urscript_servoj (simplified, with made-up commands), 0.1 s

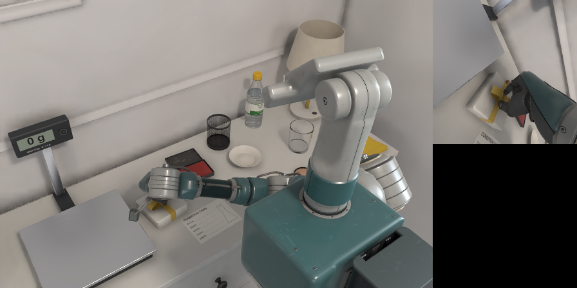R joints 42 5 -61 95 -2 -100 38, 539 62 47, 7 -38 -92, 98 19 0, 2, tips 15 35 124, 15 62 125, 7 44 66, -10 40 59, -21 39 53. Torso joints 748. Camera -224 409 965, 62 -44 -65, -56 -83 2
servoj([0.7369, 0.0900, -1.0659, 1.6572, -0.0337, -1.7472, 0.6611])
rq_move(248)
set_thumb([0.015, 0.035, 0.124])
set_index([0.015, 0.062, 0.125])
set_middle([0.007, 0.044, 0.066])
set_ring([-0.010, 0.040, 0.059])
set_little([-0.021, 0.039, 0.053])
set_torso([0.748])

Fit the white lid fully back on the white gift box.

servoj([0.7631, 0.0804, -1.0452, 1.6859, -0.0186, -1.7959, 0.6388])
rq_move(255)
set_thumb([0.016, 0.045, 0.121])
set_index([0.017, 0.053, 0.123])
set_middle([0.007, 0.044, 0.064])
set_ring([-0.010, 0.041, 0.057])
set_little([-0.021, 0.040, 0.051])
